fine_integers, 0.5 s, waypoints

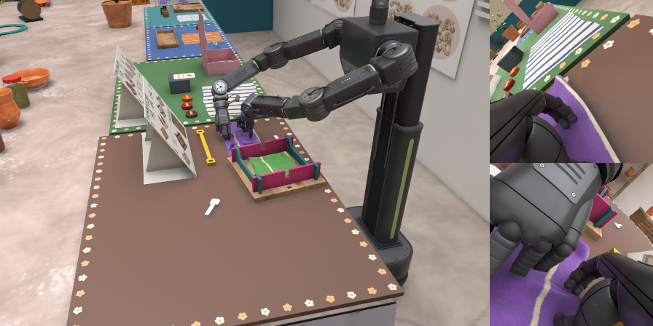R 604 -162 12, 0 0 -100, 9 100 0, 29, tips 13 21 103, 20 64 105, 5 62 103, -8 34 53, -17 33 48. L 509 -161 13, 0 -1 -100, -10 100 -1, 50, tips 13 -8 104, 20 -71 105, 5 -70 105, -8 -34 55, -18 -33 50. Base. Camera 872 1422 851, -18 -83 -52, -97 23 -2
60410,-16183,1200,-1336,-31381,-75,2946,1316,2112,10310,1967,6395,10454,518,6240,10330,-835,3384,5281,-1731,3263,4840,50946,-16053,1252,1505,-31340,117,4965,1275,-808,10422,1988,-7059,10533,544,-7009,10506,-828,-3394,5519,-1761,-3255,4960,0,0,0

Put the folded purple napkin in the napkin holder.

60417,-16148,960,-1330,-31366,-82,0,1494,4141,9854,1888,4639,10233,521,4671,10182,-830,3378,4982,-1746,3269,4519,50993,-15991,1026,1557,-31332,-18,2375,1259,-1524,10428,1987,-6235,10536,525,-6107,10499,-836,-3398,5438,-1820,-3335,5016,8,-6,7
